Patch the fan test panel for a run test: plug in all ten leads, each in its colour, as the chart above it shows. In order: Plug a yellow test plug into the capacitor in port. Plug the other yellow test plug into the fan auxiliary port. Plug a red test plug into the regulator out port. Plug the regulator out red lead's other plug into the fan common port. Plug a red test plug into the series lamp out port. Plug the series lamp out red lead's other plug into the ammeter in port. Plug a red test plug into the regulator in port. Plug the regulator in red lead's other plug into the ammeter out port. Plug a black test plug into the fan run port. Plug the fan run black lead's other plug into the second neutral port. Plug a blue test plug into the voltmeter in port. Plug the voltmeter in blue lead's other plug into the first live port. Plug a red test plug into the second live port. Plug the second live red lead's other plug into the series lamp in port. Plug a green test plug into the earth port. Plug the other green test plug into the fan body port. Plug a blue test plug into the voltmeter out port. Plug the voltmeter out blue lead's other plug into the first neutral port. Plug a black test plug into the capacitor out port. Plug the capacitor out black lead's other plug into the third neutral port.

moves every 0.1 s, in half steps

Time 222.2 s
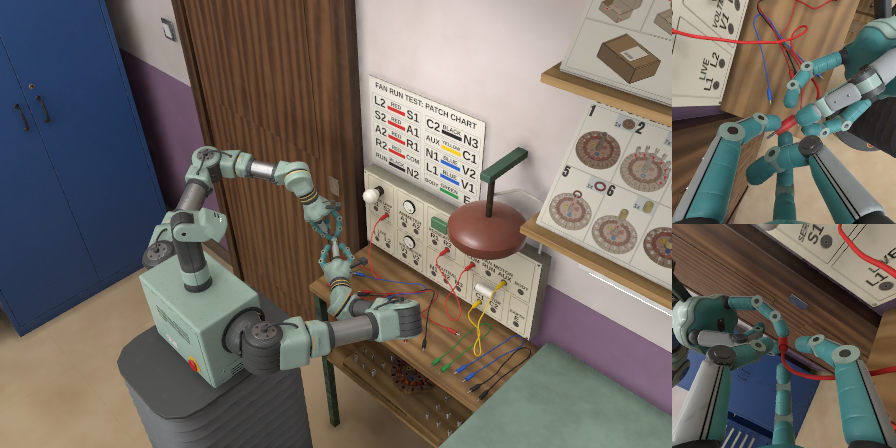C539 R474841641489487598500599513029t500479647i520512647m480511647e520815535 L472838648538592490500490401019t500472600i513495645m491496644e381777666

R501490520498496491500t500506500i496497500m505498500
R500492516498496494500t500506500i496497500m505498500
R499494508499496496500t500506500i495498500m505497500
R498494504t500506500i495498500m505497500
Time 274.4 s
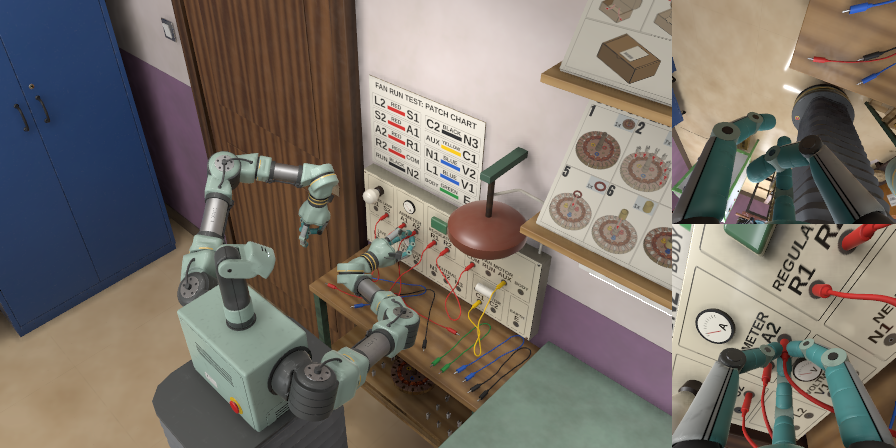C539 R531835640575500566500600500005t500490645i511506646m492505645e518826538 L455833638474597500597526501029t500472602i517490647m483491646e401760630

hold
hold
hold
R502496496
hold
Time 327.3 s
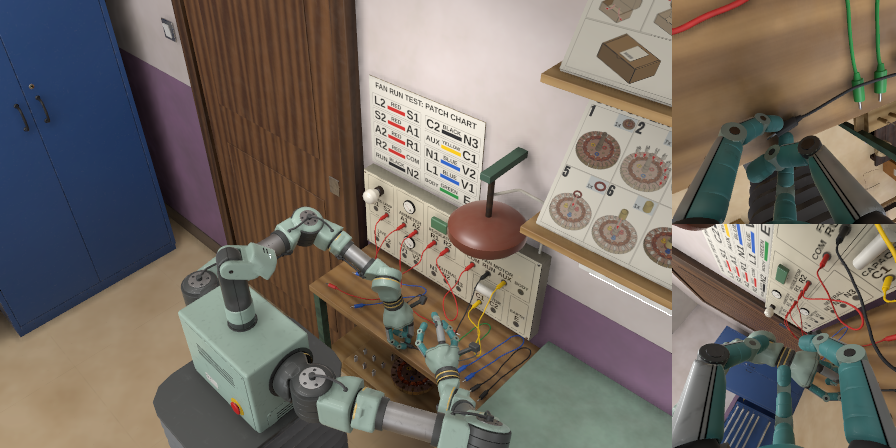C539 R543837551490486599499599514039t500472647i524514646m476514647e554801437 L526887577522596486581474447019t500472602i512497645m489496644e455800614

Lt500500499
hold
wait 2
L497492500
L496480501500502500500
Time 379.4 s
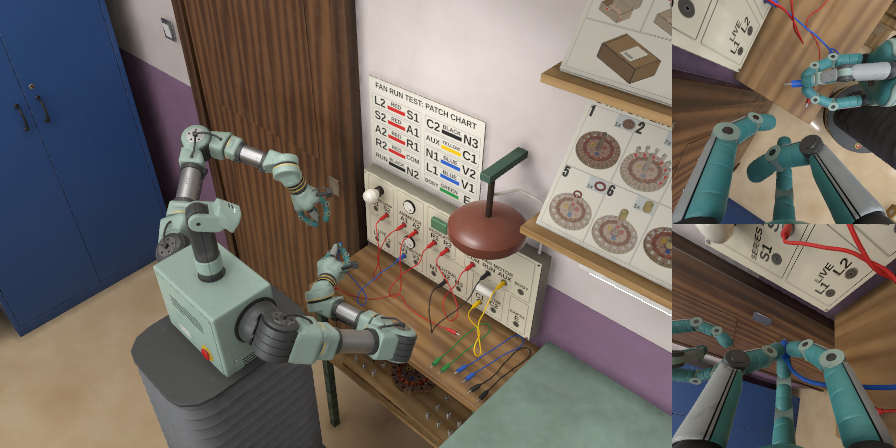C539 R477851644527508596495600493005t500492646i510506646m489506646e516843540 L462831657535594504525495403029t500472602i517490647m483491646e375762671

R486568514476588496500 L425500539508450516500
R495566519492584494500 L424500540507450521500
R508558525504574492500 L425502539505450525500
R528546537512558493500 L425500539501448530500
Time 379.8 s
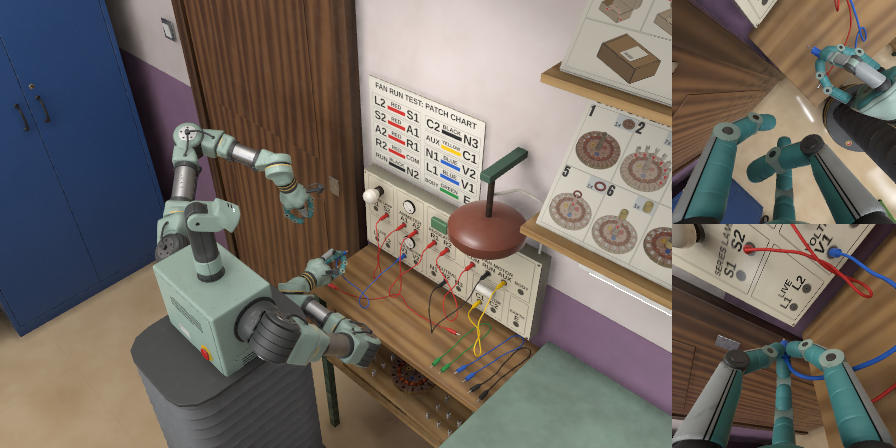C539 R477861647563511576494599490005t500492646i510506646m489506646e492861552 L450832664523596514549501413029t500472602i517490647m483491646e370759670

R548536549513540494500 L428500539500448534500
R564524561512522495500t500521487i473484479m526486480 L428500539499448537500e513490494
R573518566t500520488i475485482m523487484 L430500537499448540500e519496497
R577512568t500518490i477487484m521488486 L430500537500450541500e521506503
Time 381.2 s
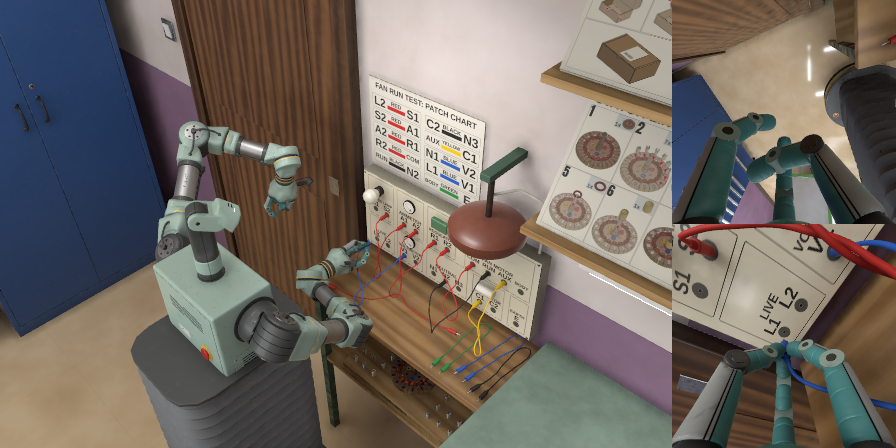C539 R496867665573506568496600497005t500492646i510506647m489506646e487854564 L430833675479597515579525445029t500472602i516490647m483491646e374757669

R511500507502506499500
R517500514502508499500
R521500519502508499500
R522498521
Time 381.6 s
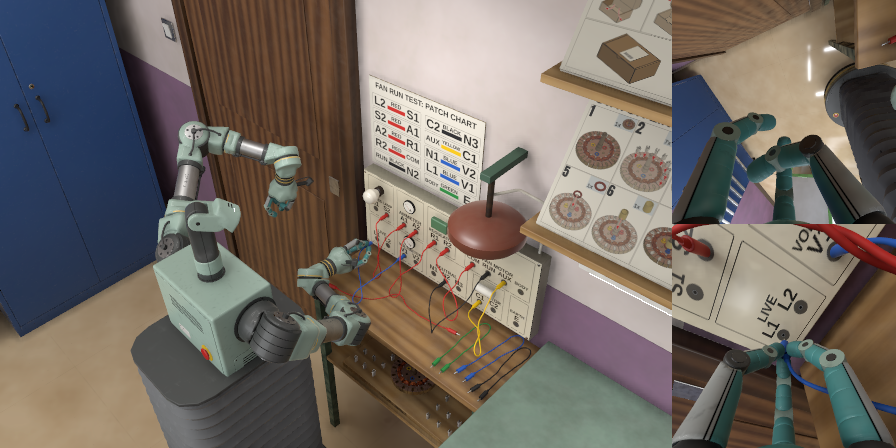C539 R498867667575505566496600497005t500492646i510506647m489506646e485853566 L430833675479597515579525445029t500472602i516490647m483491646e374757669

R522498518
R521496516
R521496516
R521496516t500518490i477486484m521488486
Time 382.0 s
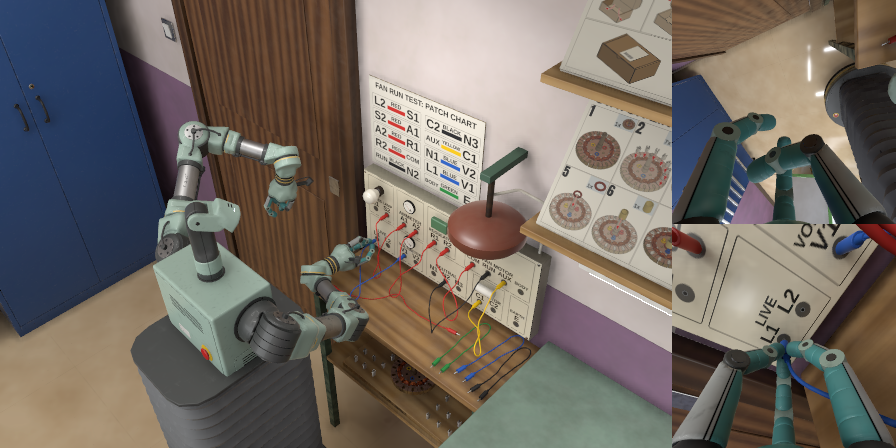C539 R501867670576505565496600497005t500492646i510506647m489506646e484852568 L430833675479597515579525445029t500472602i516490647m483491646e374757669

R524498516t500520488i475485481m523487483
R520498515t500522487i472483479m526485481
Rt500522486i471483478m527485480
hold
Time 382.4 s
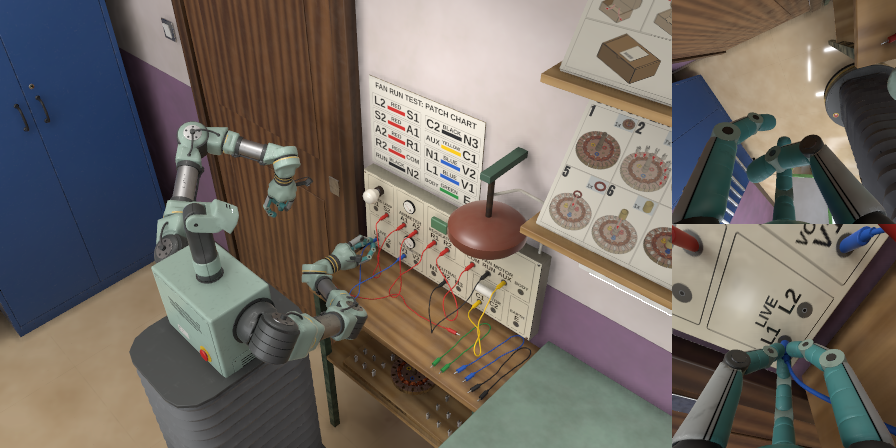C539 R501867671576505565496600497005t500493646i510506646m489506645e484850570 L429833674480597515579525445029t500472602i516490647m483491646e374757669

hold
hold
hold
hold
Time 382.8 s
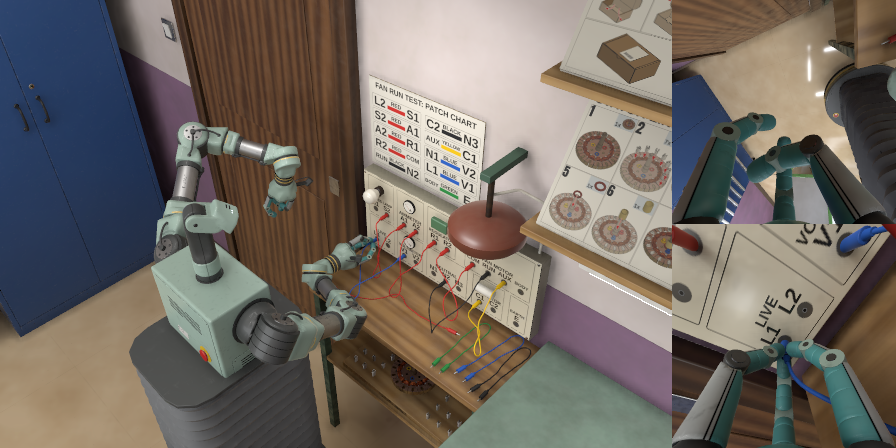C539 R501867671576505565496600497005t500493646i510506646m489506645e484850570 L430833674480597515579525445029t500472602i516490647m483491646e375757669

hold
R510498502
R503498495
R502498493
hold
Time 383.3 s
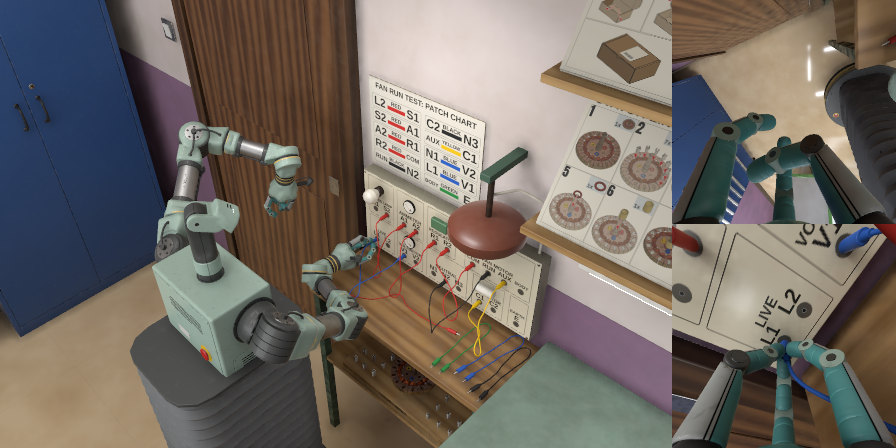C539 R501867671576505565496600497005t500493646i510506646m489506645e484851569 L430833675479597515579525445029t500472602i516490647m483491646e375757669

R502498496
hold
hold
hold
hold
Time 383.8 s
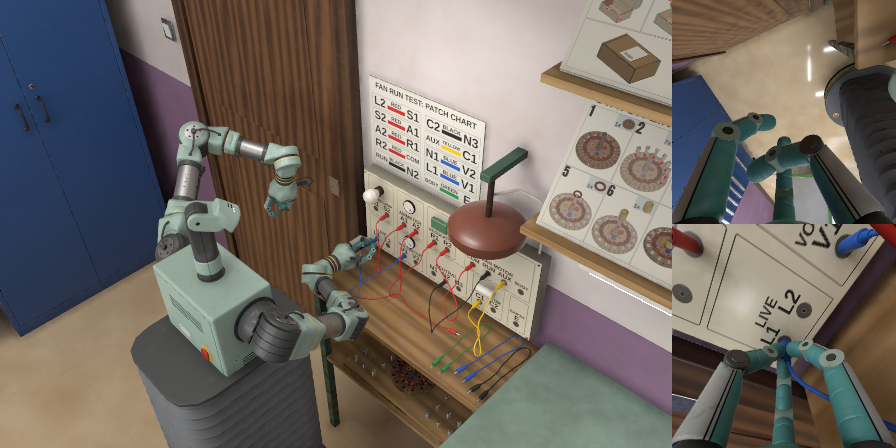C539 R501867671576505565496600497005t500493646i510506646m489506646e484851569 L430833675479597515579525445029t500472602i516490647m483491646e374757669

hold
R502498496
hold
R506498498
R508498501
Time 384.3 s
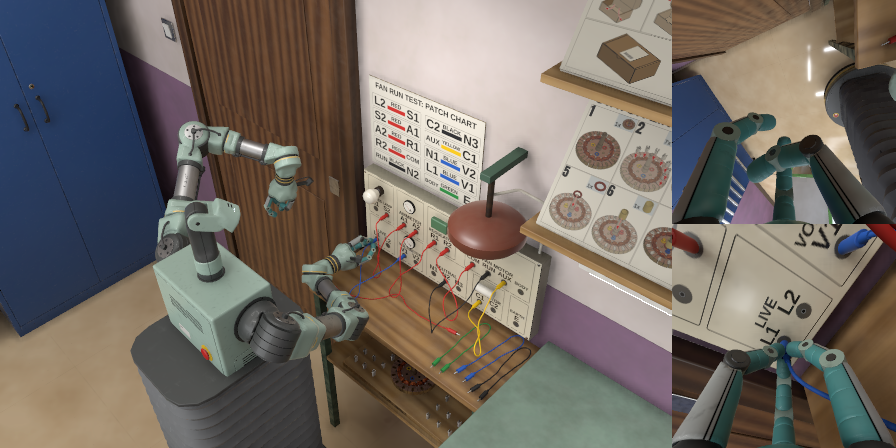C539 R501867670576505565496600497005t500493646i510506647m489506646e484851569 L430833675479597515579525445029t500472602i516490647m483491646e374757669

R512496505
R516496510e502482514
R520496512e501480517
R520498512
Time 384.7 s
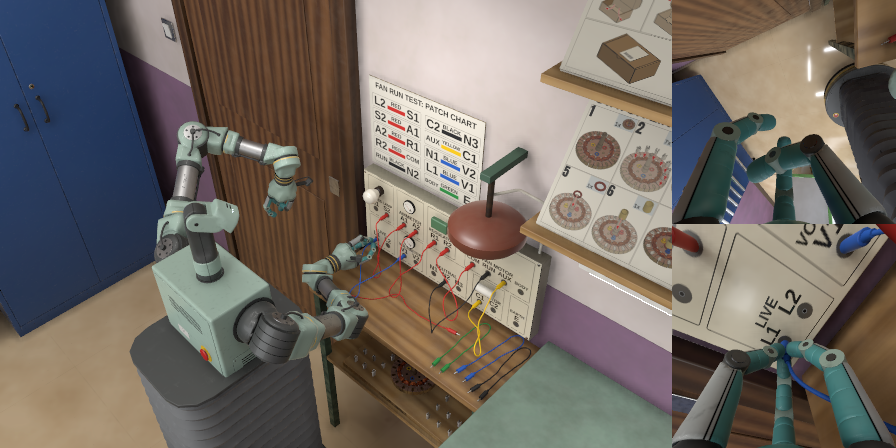C539 R502867671576505565496600497005t500493646i510506646m489506645e485850569 L430833674480597515579525445029t500472602i516490647m483491646e374757669

R520498512
hold
hold
hold
hold
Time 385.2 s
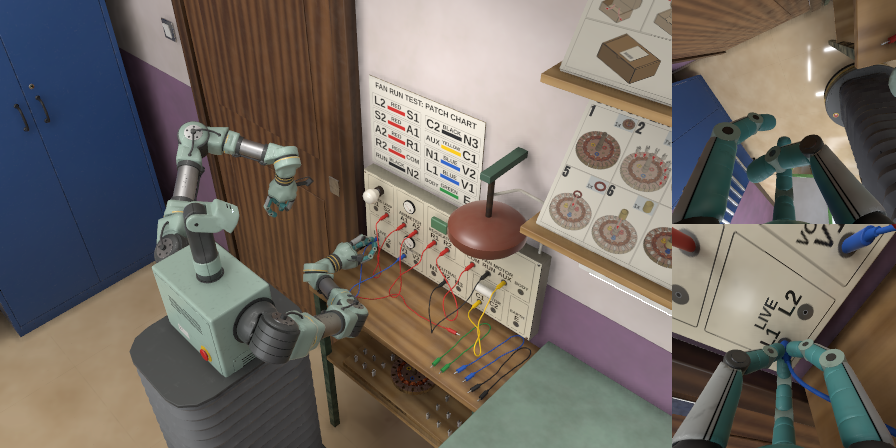C539 R503867672576505565496600497005t500493646i510506646m489506645e485849570 L430833674479597515579525445029t500472602i516490647m483491646e375757669

R508498501
R503498495
R501498494
R499498493
hold
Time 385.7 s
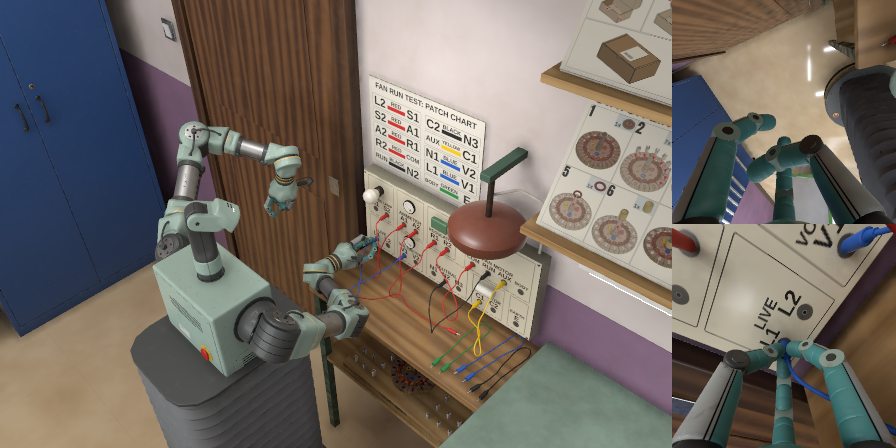C539 R502867671576505565496600497005t500492646i510506647m489506645e485850570 L430833675479597515579525445029t500472602i516490647m483491646e374757669

hold
hold
Rt500520487i474484480m524486482
Rt500516490i479487485m520489487
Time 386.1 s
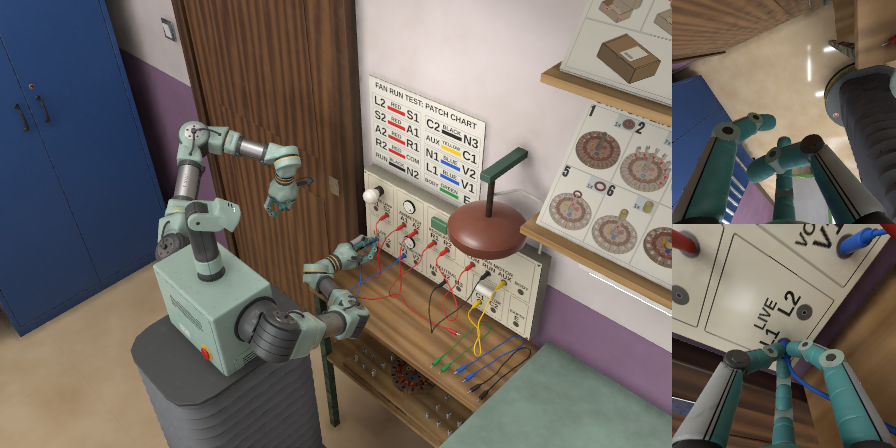C539 R502867671576505565496600497005t500492646i510506647m489506646e485850569 L430833675479597515579525445029t500472602i516490647m483491646e374757669

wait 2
R499496496
Rt500509496i489493494m511494495
Rt500501500i499500500m501500500
Rt500499500i501501500m499501500
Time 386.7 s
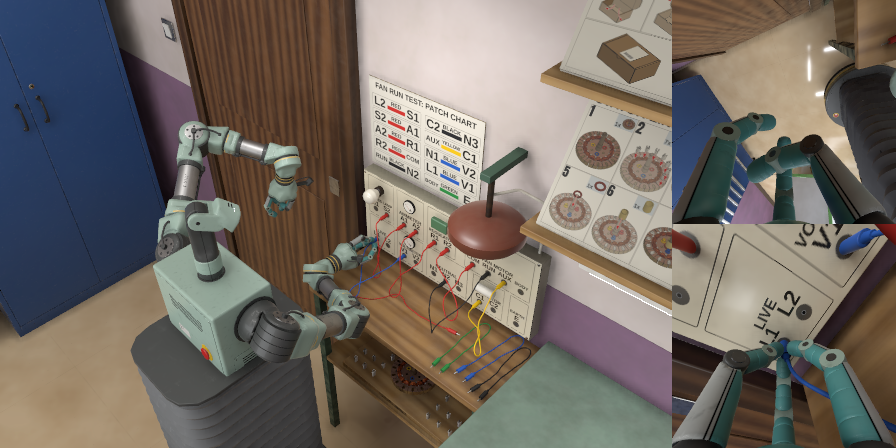C539 R502867671576505565496600497008t500491647i511507648m488507647e485850569 L430833675479597515579525445029t500472602i516490647m483491646e374757669

Rt500498499i502501499m498501499
Rt500497499i503501499m497501499
Rt500490500i506503500m493504500
Rt500483500i512507500m487508500
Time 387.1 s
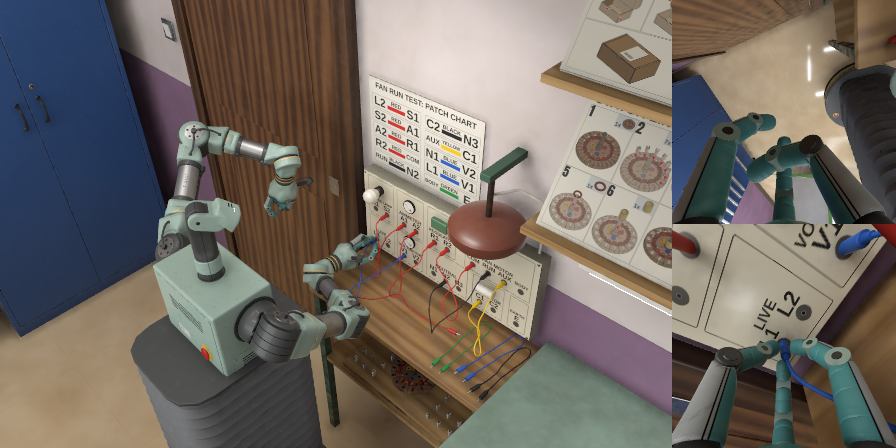C539 R502867671576505565496600497020t500483646i516509647m483509646e485850569 L430833675479597515579525445029t500472602i516490647m483491646e374757669

Ri510506500m491506501
Rm496503501
hold
hold
R502498499
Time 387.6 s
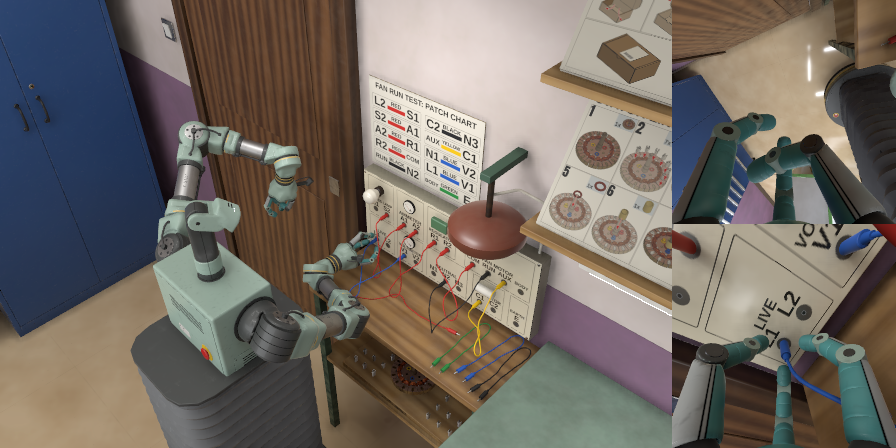C539 R502867671576505565496600497040t500472646i524514647m476514647e485850569 L430833675479597515579525445029t500472602i516490647m483491646e374757669

hold
hold
R498496494
R491496489
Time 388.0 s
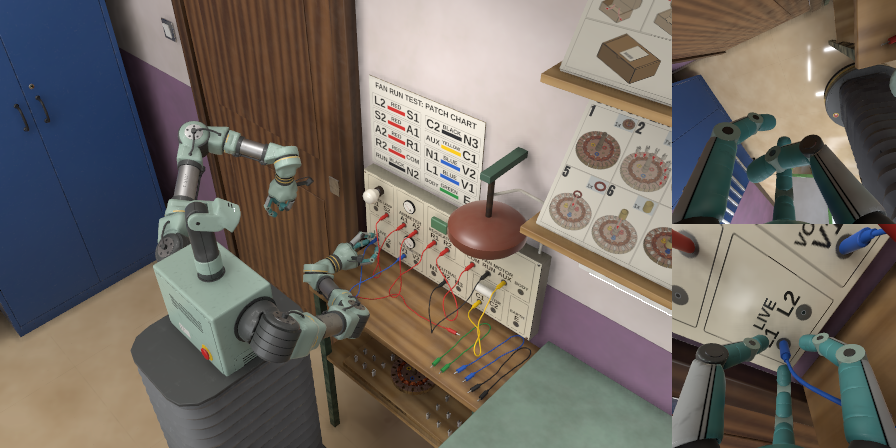C539 R503867671576505565496600497040t500472646i524514647m476514647e485850569 L430833675479597515579525445029t500472602i516490647m483491646e374757669

R478494477 L502498496
R462490461 L504502492
R445480439502496499500 L513512481496500495500
R430468415506490498500 L530528464492500491500
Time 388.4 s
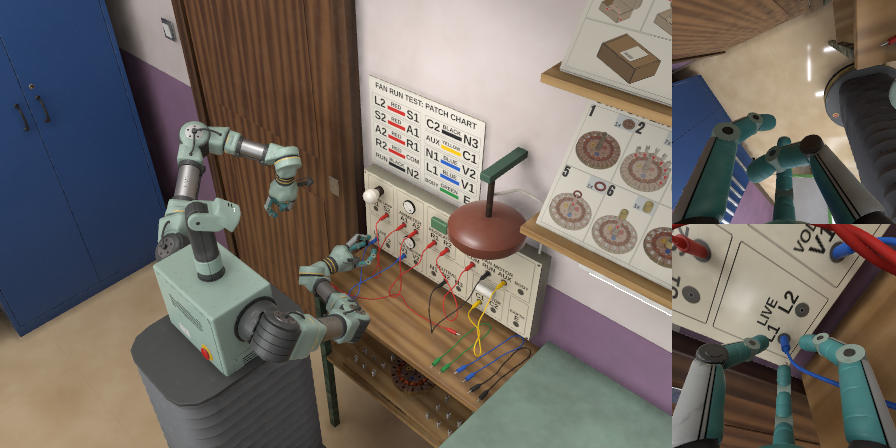C539 R498866667576505565496600497040t500472646i524514647m476514647e485853566 L431834674480597515579525445029t500472602i516490647m483491646e375757669

R432452393511474494500e559532417 L551548442489500483500
R442438374518456490500e604508390 L573568422484500477500
R458424358521436488500e649468366 L588582406480500473500
R472414347523422486500e678422348 L599590394477500469500
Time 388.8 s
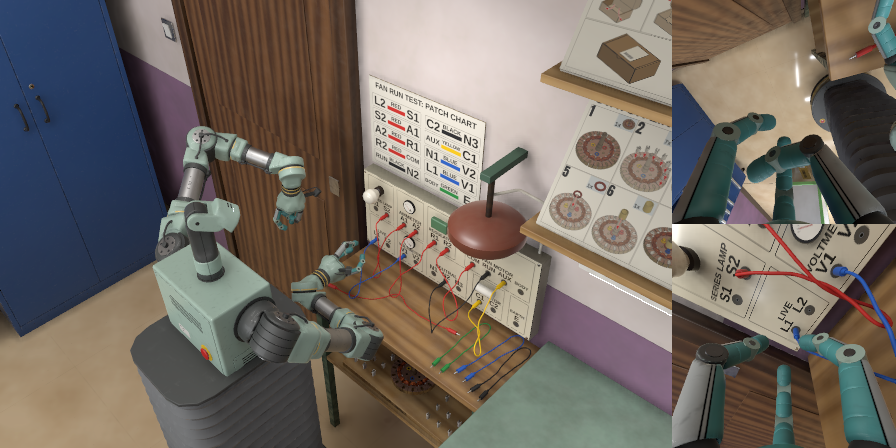C539 R489859651563498577500600503040t500472646i524514647m476514647e497856552 L440842665489599508581514443029t500472602i516490647m483490646e380765672

R479410340521410488500 L601596393476500465500
R484406337517404489500 L599602397476500465500
R485410344511406491500 L589610413475500464500
R485420359505416493500 L575620437476500465500
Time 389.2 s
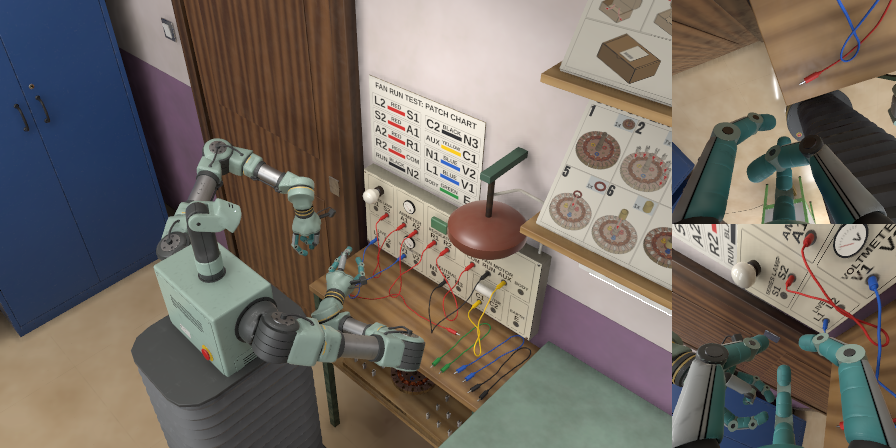C539 R485845629522486596502599514040t500472646i524514647m476514647e524838528 L455858650505600497582494443029t500472602i516490647m483490646e388778674

R485436388499432496500e572358365 L556620464477500469500
R489458424497454497500e543398407 L535604486482500476500
R493474457497472500500e521438447 L520578502487500482500
L508546504
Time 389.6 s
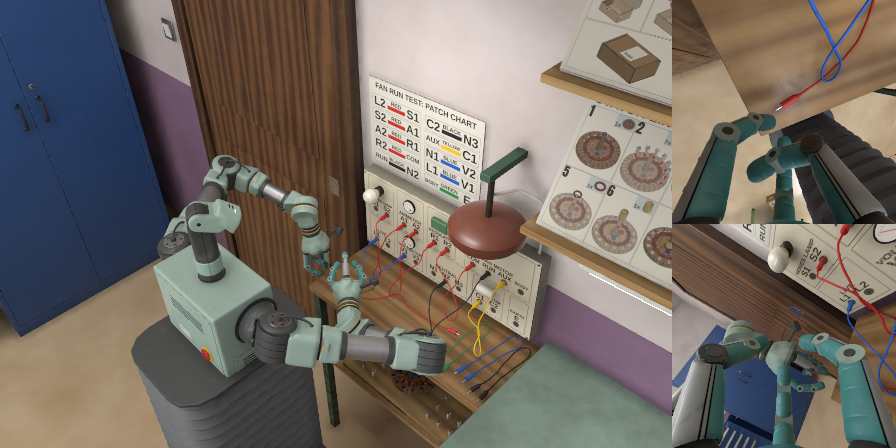C539 R483837615494486599499599514040t500472646i524514647m476514647e533820510 L463874645518597487580477444029t500472602i516490647m483490646e389794676

L503522503
hold
hold
R497498497
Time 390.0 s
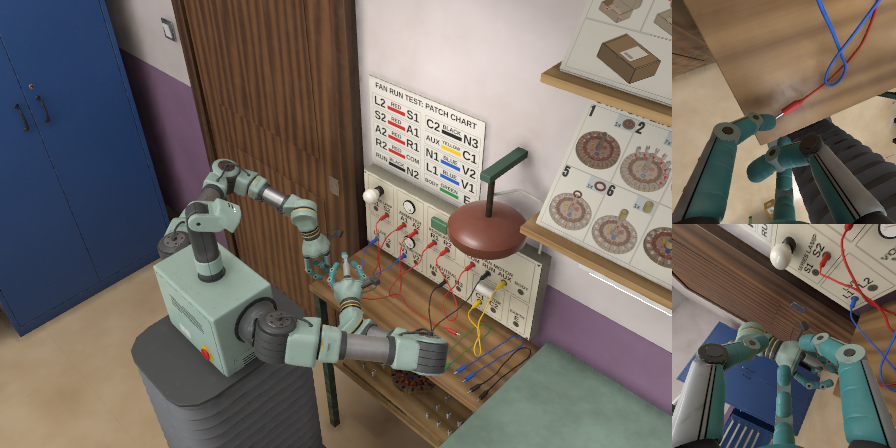C539 R483837614491486599498599513040t500472646i524514647m476514647e533819509 L464877646521597485579474445029t500472602i516490647m483490646e388796676

hold
L500500497
L505506496
L512518490
L518532485
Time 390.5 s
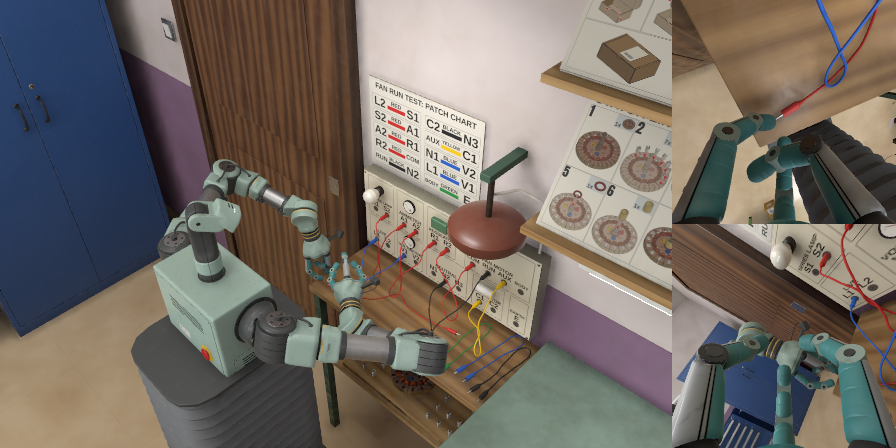C539 R483837614491486599498599514040t500472646i524514647m476514647e533819509 L464878646521597485579474445029t500472602i516490647m483490646e389797676

L523540481
L521542485
L517538486500500497500
L511528491
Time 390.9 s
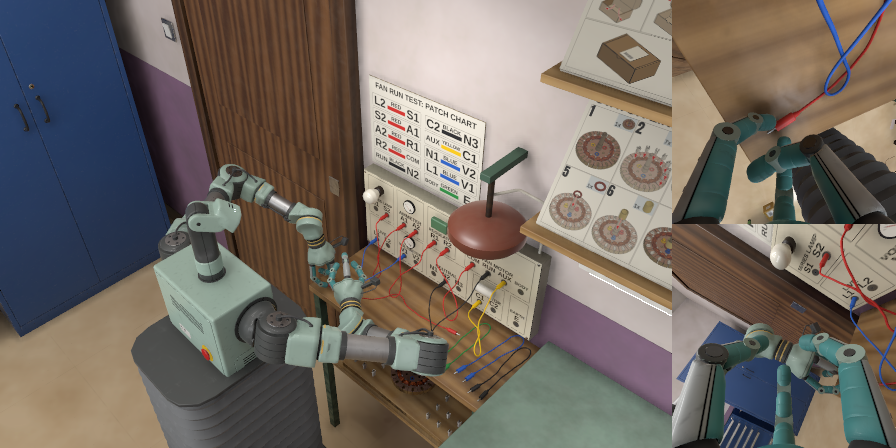C539 R483837614491486599498599513040t500472646i524514647m476514647e533819509 L468884643521597485579474445029t500472602i516490647m483490646e394801675

L505520493
hold
L499504498500500500500
Li501500501m501500501
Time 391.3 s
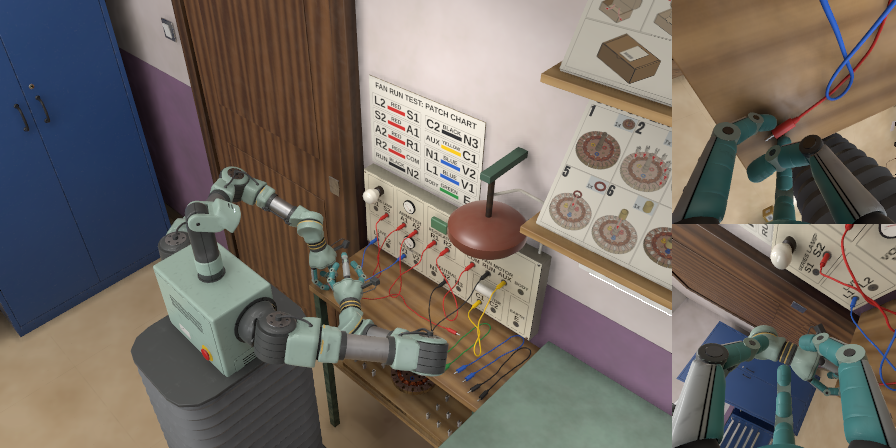C539 R483837614491486599498599514040t500472646i524514647m476514647e533819509 L469886643522596485579473445028t500472602i516491646m483491646e394803674

R500498500 Li502500501m501499502
Li503499502m502499503
Lm501498503
L499504498i488507496m513506496
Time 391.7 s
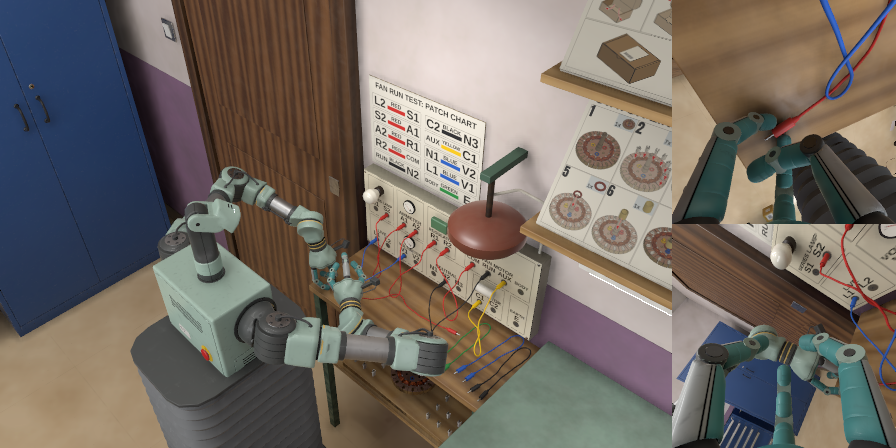C539 R483837614491486599498599514040t500472646i524514647m476514647e533819509 L469886643522596485579474445027t500472602i517491647m485492647e395803674

Li483510490m517509490
hold
Li488503493m512503493
Li489499495
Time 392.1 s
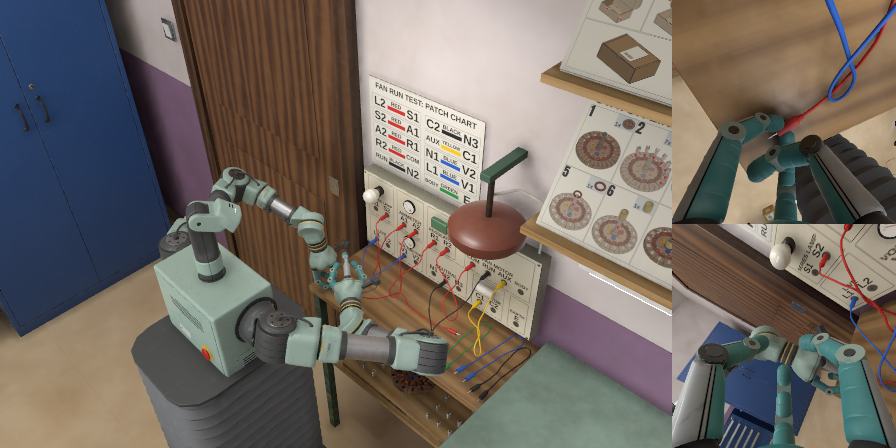C539 R483837614491486599498599513040t500472646i524514647m476514647e533819509 L469887643522596485579474445017t500472602i512498644m490499644e395803674

Lm512500495
Lt500500499
Lt500500498i489501495m512501494
hold
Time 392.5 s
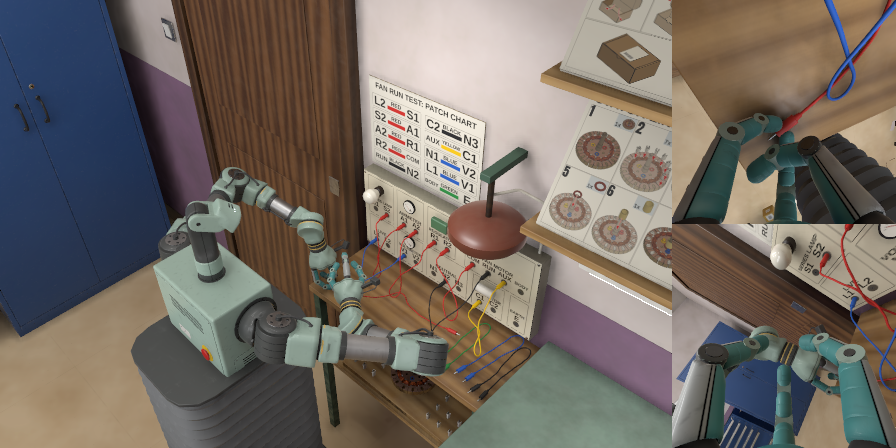C539 R483837614491486599498599514040t500472646i524514647m476514647e533819509 L469887643522596485579474445018t500472601i512496644m490498644e395803674

hold
hold
L499490498
L499480498
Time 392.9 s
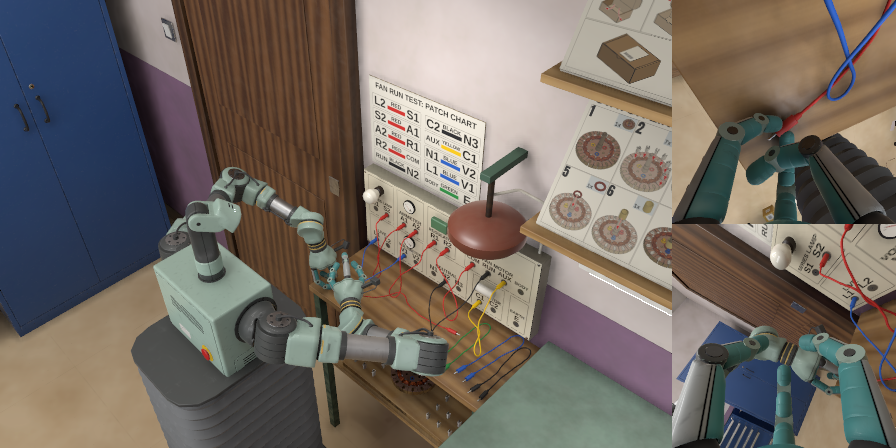C539 R483837614491486599498599514040t500472646i524514647m476514647e533819509 L469887643522596485579474445018t500472600i512496644m490499644e395803674

L499458498502506499500
L498434501506512498500
R497496500 L499406506513528494500
R494496505 L500386510519544492500
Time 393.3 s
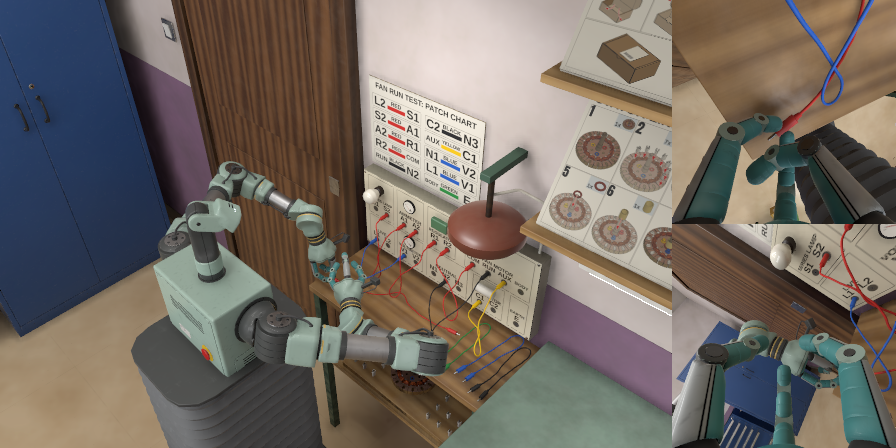C539 R483837614491486599498599513040t500472646i524514647m476514647e533819509 L469877643522597487574474438018t500472600i512496644m490499644e394798675

R487496519 L502372514525562487500
R477494538 L503368519530574483500
R464494563 L503366519529580479500
R455494584e485514604 L502368522529582476500e461418496
